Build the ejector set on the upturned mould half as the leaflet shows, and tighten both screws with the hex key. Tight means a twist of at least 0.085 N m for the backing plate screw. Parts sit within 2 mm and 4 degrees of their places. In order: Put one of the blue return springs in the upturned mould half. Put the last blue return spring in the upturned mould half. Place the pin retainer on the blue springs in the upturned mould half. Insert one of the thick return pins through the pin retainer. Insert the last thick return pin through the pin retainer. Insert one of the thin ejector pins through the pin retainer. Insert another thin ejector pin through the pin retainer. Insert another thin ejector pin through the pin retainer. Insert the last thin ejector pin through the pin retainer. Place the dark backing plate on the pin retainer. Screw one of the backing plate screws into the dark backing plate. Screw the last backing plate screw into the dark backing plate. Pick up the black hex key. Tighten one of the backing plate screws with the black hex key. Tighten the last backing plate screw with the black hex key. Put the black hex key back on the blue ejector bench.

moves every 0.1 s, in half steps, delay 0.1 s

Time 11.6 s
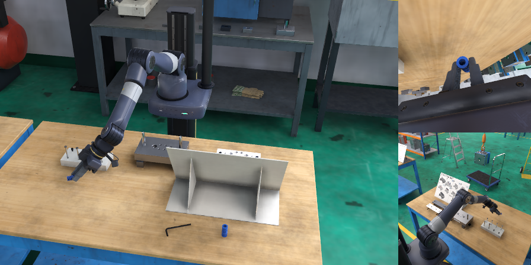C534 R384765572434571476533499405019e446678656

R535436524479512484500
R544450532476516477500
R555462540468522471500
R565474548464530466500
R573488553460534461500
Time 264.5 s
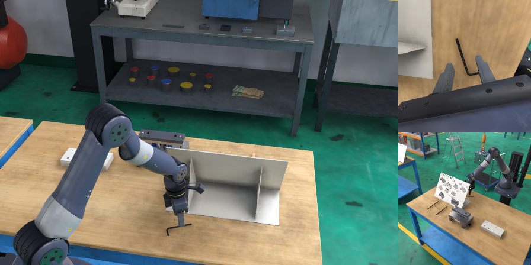C534 R487770522509600503526501403052e440647481

R461428451
R462436453498500499515
R470450464
R479466477
R491484488
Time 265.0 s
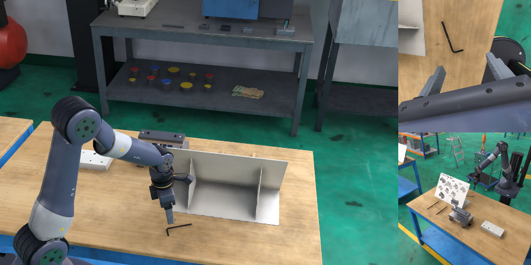C534 R478753511510599503526500403080e426636468

hold
R500498500
hold
hold
hold
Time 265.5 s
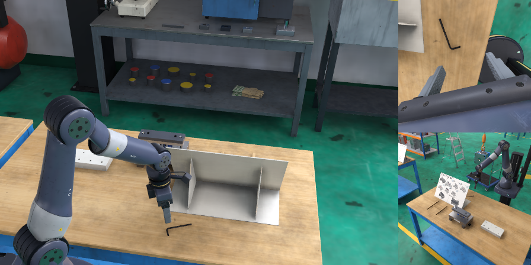C534 R477752510509600502526500403080e426636467

hold
hold
hold
hold
hold
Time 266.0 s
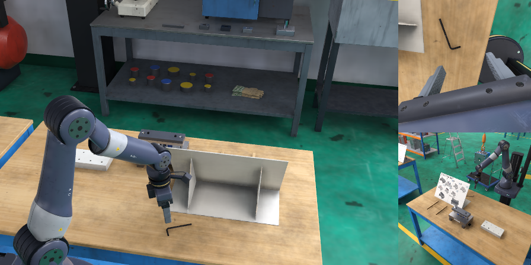C534 R477752510509600502526500403080e426636467

hold
hold
hold
hold
hold
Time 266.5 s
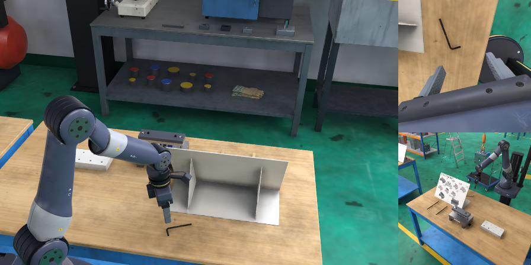C534 R477752510509600502526500403080e426636467

done
